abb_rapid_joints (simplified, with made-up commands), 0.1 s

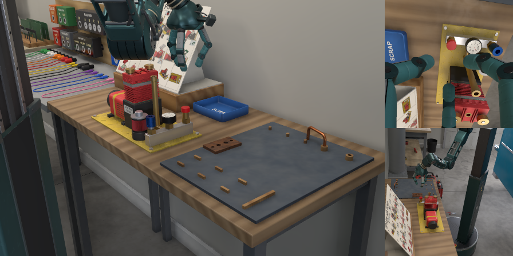R joints -83 32 91 -37 -102 -128, 204 465 205, 0 0 -100, -96 -28 0, 45, tips 0 -31 152, 27 15 152, -27 15 152. Torso joints 787. Base. Camera 253 -648 468, -3 93 -38, 100 2 -3
MoveAbsJ [-82.8,31.8,91.3,-37.0,-101.6,-128.1], v10, fine, tool0;
g_MoveTo 45.0;
Set_thumb [0.0,-30.9,152.4];
Set_index [26.7,15.4,152.5];
Set_middle [-26.6,15.4,152.0];
Set_torso [787.0];
Set_base [0.0,0.0,0.0];

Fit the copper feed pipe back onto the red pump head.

MoveAbsJ [-76.3,30.7,92.0,-34.1,-97.9,-132.7], v300, fine, tool0;
g_MoveTo 45.2;
Set_thumb [0.0,-31.0,152.3];
Set_index [26.9,15.2,152.4];
Set_middle [-26.8,15.2,151.9];
Set_base [0.1,0.0,0.0];
